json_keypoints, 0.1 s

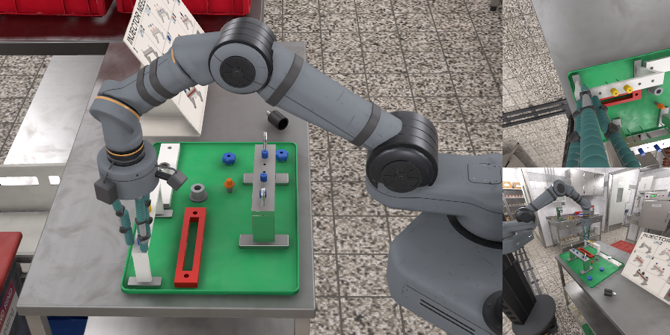R 583 317 106, 1 0 -100, 94 -34 1, 23. Camera -260 906 1090, 53 -56 -63, -74 -67 -3
{"arm": {"points": [582.2, 316.7, 226.5, 563.5, 324.4, 106.3, 603.5, 309.8, 106.7]}}

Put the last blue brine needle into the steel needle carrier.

{"arm": {"points": [582.3, 316.7, 226.3, 569.9, 322.1, 106.1, 597.7, 312.0, 106.4]}}
